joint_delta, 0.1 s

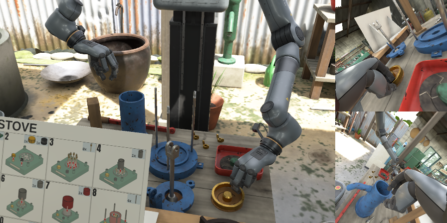R joints -4 86 -15 124 125 -46 -69, 403 -237 253, 5 24 -97, 20 95 25, 23, tips 17 27 124, 25 67 124, 6 66 124, -13 40 66. L joints 20 32 -29 65 90 -30 -62, 612 218 24, 22 -21 -95, -70 64 -30, 2, tips 17 -39 122, 24 -56 125, 6 -57 124, -14 -43 56. Torso joints 673. Base. Camera 1312 126 685, -85 -15 -51, -17 98 0

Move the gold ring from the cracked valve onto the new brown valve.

R499500501500501500499501t500500500i500500500m500500500r500500500 L499499501500502501496498t504476490i499517492m500511495r500500500 B500500500
